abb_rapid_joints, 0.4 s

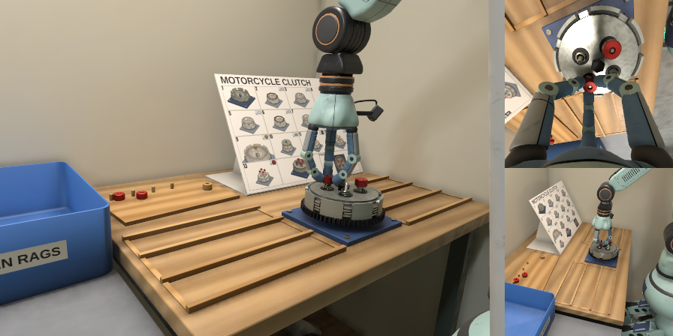R joints -9 -6 130 -2 44 -130, 301 47 89, 0 0 -100, -76 64 0, 16, tips 0 -15 146, 16 8 147, -13 7 145. Torso joints 166. Base. Camera -197 486 258, 85 -47 -24, -48 -88 4
MoveAbsJ [-8.7,-5.6,130.2,-2.4,44.3,-129.6], vmax, fine, tool0;
g_MoveTo 15.8;
Set_thumb [0.0,-15.0,146.5];
Set_index [15.6,8.1,146.6];
Set_middle [-13.3,7.2,145.4];
Set_torso [166.1];
Set_base [0.0,0.0,0.0];

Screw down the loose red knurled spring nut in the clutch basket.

MoveAbsJ [-9.0,-5.8,130.3,-2.6,44.4,-92.9], vmax, fine, tool0;
g_MoveTo 0.0;
Set_thumb [0.0,0.1,138.8];
Set_index [-5.6,-3.4,134.5];
Set_middle [3.9,-0.5,135.6];
Set_base [-0.1,0.0,0.0];
